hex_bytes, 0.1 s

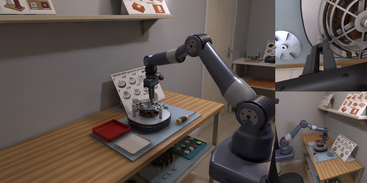R 66 419 1158, 0 100 0, -54 0 -84, 10. Base. Camera 571, -2 31 95, 100 5 0

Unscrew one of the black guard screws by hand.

8008008007FC801811FEF800800800
